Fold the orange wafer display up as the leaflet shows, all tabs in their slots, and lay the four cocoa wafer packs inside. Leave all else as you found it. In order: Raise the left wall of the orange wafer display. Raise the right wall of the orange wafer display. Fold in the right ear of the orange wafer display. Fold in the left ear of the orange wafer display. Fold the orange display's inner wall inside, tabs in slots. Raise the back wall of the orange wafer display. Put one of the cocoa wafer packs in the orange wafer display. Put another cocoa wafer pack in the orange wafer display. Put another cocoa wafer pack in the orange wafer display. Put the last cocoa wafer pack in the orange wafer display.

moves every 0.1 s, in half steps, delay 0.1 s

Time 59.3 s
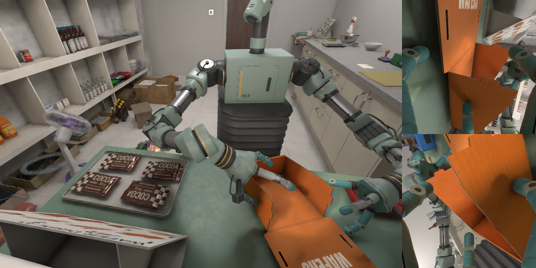C534 R548603336581558498460558571116t500437646i563536645m446531647e462592391 L587616323406533488479419445122t500568647i559466647m440462646e662608396

R507508505i482491503 L478492499472524504500m503509502
R507514505i482491502 L480490503463516493500m506509502
R507518507i481490502 L485488506456508486500
R507518507i481490502 L487488508453504482500m509509502
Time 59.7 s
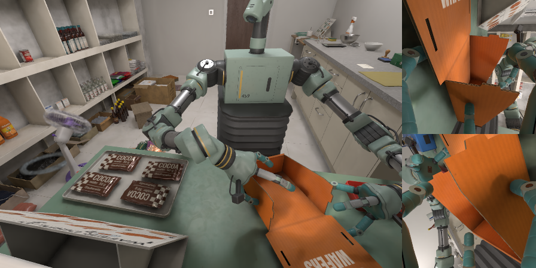C534 R548604336581559498460558571113t500437646i559534645m446531647e462593392 L585615323405530498473413460123t500568647i559466647m436464645e659605392

R507516507i481491502 L487488508451502478500
R509516507i482492502 L483486510450500476500m511508503
R511516507 L482484513450498476500i500503500m512506503
R511516507i483494502 L480482515450498476500i500505500m512506503
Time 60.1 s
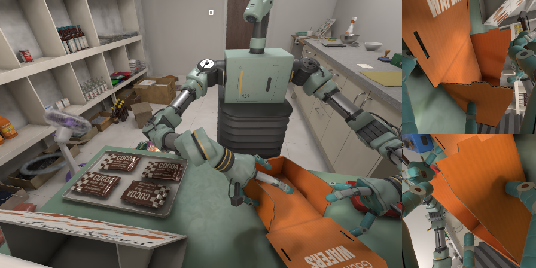C534 R547606336581559498460558571109t500437646i555530646m446531647e461594392 L584614324408539494463409480123t500568647i559462646m436469645e662604393

L480480517448498477500i500506501m512505503
Ri483495502 L478478517449498479500i499507501m512505503e516504514
Ri483496502 L479476521447498481500i499508501m513504503e517510518
R514502510 L481476523446498485500m513504503
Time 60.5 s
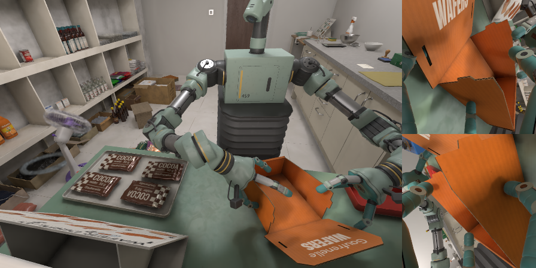C534 R547608336580559497460558571109t500437646i555530646m446531647e461594393 L583612326415549482449414505122t500568647i560463646m439467646e667602396

Ri483496503 L483476525444498489500i498507501m513505502
L485476526443500494500
L486480528443502498500
L488480530444504502500
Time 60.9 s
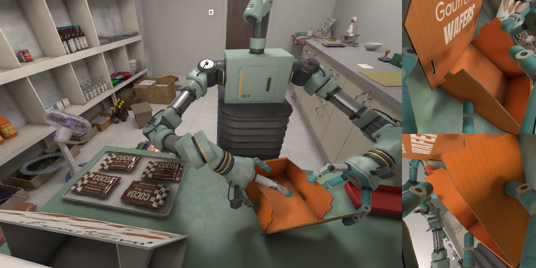C534 R547609336581559498460558571110t500437646i554533647m446531647e461595393 L582609329419549469443423528120t500568647i560468646m442463646e671604400

Ri484493501 L488484530444506504500m510509502
Ri484492501 L490484530444506506500i498502501m509510503
L490488530446508507500i498501501
L490490530449508509500m509511503
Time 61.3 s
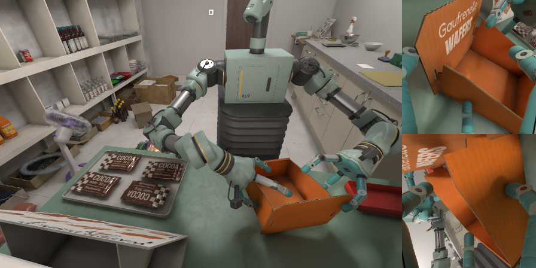C534 R547609336581559498460557571109t500437646i554533647m446531647e461595393 L581606333418540459443435551120t500568647i559468647m442463647e675608406

Ri486492501 L490494528455510510500i498502500m509511502
Ri487491501 L487496526459510510500
Ri488491501 L487496522461510509500i498506501
Ri489492501 L485496520463510509500i498507501
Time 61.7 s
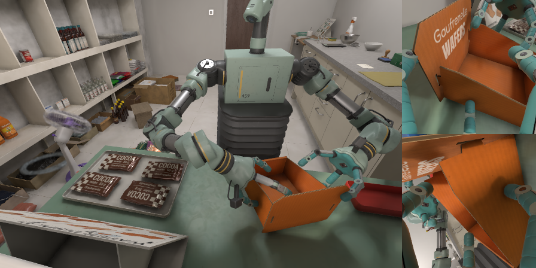C534 R547608336580559498460557571108t500437646i552532647m446531647e461594393 L582605337415531457447446565121t500568647i559462646m440469647e677610411

L484496514471508508500i498509501
Ri490493501 L485496508479504509500
Ri491493501 Li498510501m510503503
Li498511501m510502503
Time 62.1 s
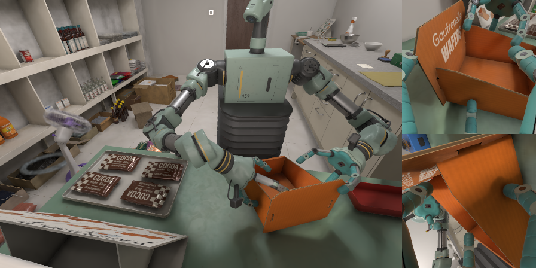C534 R547608336580560498460557571108t500437646i552531646m446531647e461594393 L582605339413525457451455574120t500568647i558462646m441472646e678612414

Ri492493502 Li498511501m510501503
Li498511501m510500503
R513504506 L484498500495498507500m510500502
R513510506i492493502 L484504498501496506500i499512501m510499502
R509514505 L485508494509494505500m510498502
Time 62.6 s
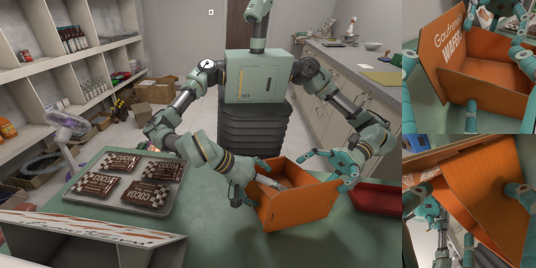C534 R547608336580560498460557571108t500437646i553531646m446531647e461594393 L582605339413525457450454574119t500568647i559464647m440471647e678612414

R507516505i492493502 L488508489517494504500m510497502
R492508503 L502502486525494503500m510497502
R472498500i493494502 L524492485531490502500i497510500m510497501
R442478492 L541484488531490502500m508499501
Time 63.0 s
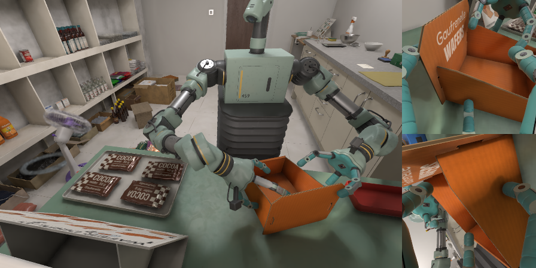C534 R546610336581559498460557571106t500437646i552528647m446531647e461595393 L582607337415530457448446566118t500568647i560472647m444465648e677612412

R413454482i498499501 L552478493523490503500i498499500m503501500
R397444486502504502500t500499500i506505499m499500500 L548476499i501492500m494501499
R396450504506510511500i507506498 L542474500i501491500m492501499
R403468527511520521500t500499500i507506498m499501500 L536476501m493500499
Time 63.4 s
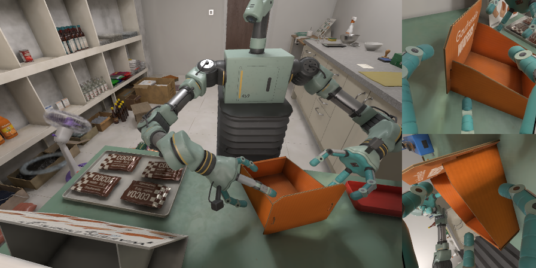C534 R534604333581558499461557572106t500437646i550528648m445531647e457591395 L590604336416534457446438557114t500568647i558471647m447466648e681607413

R410484549514526528500t500499500 L536474501i501497500m496500499
R413494560516530532500i503502500m499501500 L535474503
R416498566516532532500t500499500 L537474503
R416498566517532534500t500498500i502501500m498501500 L531474506
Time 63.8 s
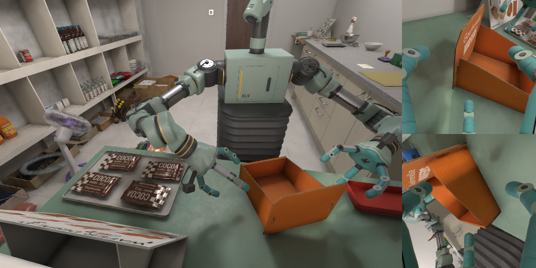C534 R519602340571570493464546581112t500436647i556532647m445532647e446585401 L596600336416534457446438557119t500568647i559466647m442466647e684604415

R416500566519532534500 L526472513
R416500566519532534500t500498500 L519470520
R418500566519532534500 L513468524
R418502566517532534500t500499500i501501500m498501500 L510468529
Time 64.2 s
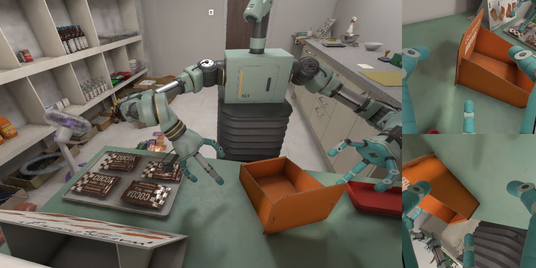C534 R505603350556582488472532591115t500434647i557533647m443533647e436579411 L600596337416534457446438556119t500568647i559466647m442466647e687602417

R418502566517532536500 L510468529
R418502566519532536500t500499500i502501500 L510468529
R418500566519532534500t500499500 L510468529
R418502566519532534500t500498500i502501500m499501500 L510468529
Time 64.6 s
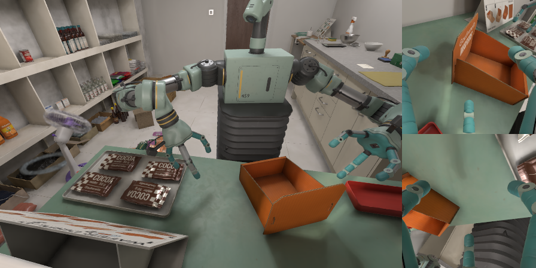C534 R492604360537592488484519597118t500433647i558534647m442534647e430573419 L601592342416534457446438556119t500568647i559466647m442466647e689599419

R418502564519532534500 L510468531
R420508563519532536500t500498500m498501500 L510468531
R422514563519532536500t500499500 L508468531
R422528563517530534500t500499500i502501500 L510468529
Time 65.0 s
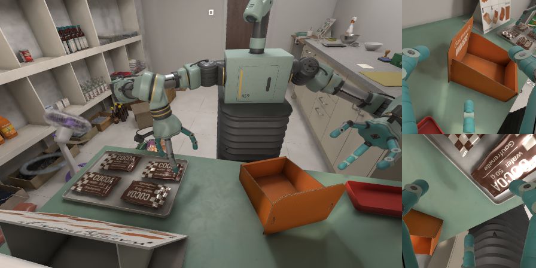C534 R478605370518598493499507600122t500431647i560534647m440535647e426568426 L603587346416534457446438556119t500568647i559466647m442466647e692596421

R420542563514528528500t500499500 L510466529
R431542554511520523500 L509472523
R455530536508512513500 L504482518
L501490510
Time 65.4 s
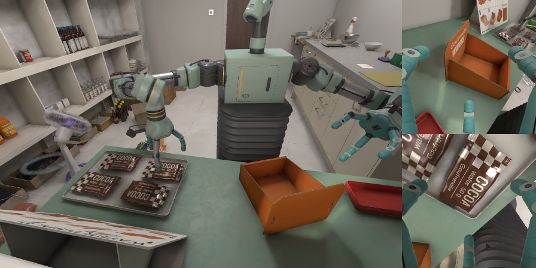C534 R465611379502600499513501599124t500429647i561535647m440535647e422566433 L604583350416534457446438556119t500568647i559466647m442466647e695593424

R495502507
hold
hold
hold
hold
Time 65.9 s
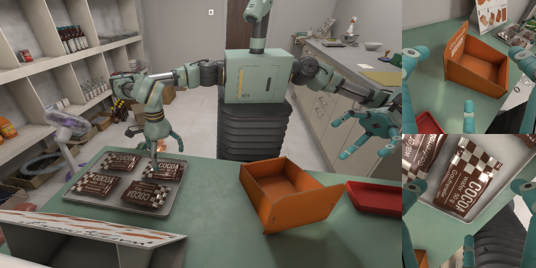C534 R464612380500600500514500599124t500429647i561535647m440535647e422566435 L604582351416534457446438556119t500568647i559466647m442466647e695592424

R500522502
R501544504
R501562504
R499562504
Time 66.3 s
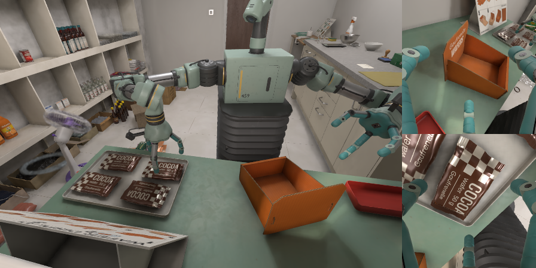C534 R464616380500600500514500599124t500429647i561535647m440535647e421567435 L604582351416534457446438557119t500568647i559466647m442466647e695592424

R499554504
R501544504
R500538502
R500532502
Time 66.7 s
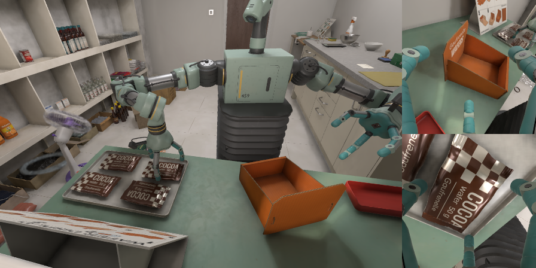C534 R464625381500600500514500599124t500429647i561535647m440535647e421571436 L604582351416534457446438556119t500568647i559466647m442466647e695592424

R500522502
hold
hold
Rt500505500i497498500m502498500
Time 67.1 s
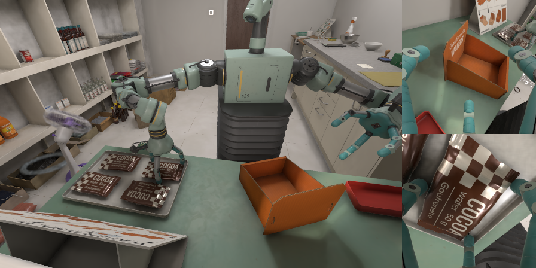C534 R464629381500600500514500599124t500429647i561535647m440535647e421572437 L604582351416534457446438557119t500568647i559466647m442466647e695592424

Rt500513500i490494500m509495500
Ri490494500
Rt500508500i490494500m509495500
Rt500505500i490494500m509494500
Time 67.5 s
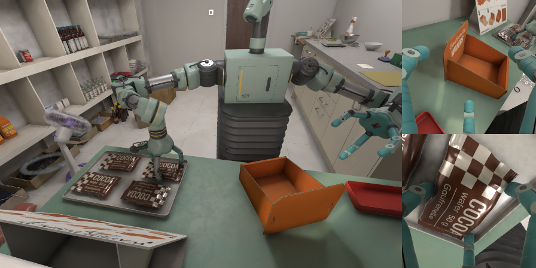C534 R464629381500600500514500599105t500440647i553531647m447531647e421572437 L604582351416534457446438557119t500568647i559466647m442466647e695592424

Rt500504500i490494500m509494500
Rt500506500i490494500m510494500
Rt500508500i491495500m510495500
Rt500509500i496498500m504498500
